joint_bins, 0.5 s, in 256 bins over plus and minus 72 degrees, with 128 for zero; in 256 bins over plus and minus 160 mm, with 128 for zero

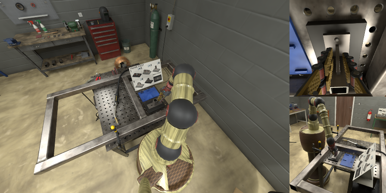R joints 50 23 55 68 24 54 32, 430 -333 73, 8 43 -90, -98 18 0, 22. Torso joints 415. Base. Camera 37 142 978, 48 -34 -81, -58 -81 0

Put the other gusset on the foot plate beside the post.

121 127 120 126 127 137 138 53 128 128 128 128
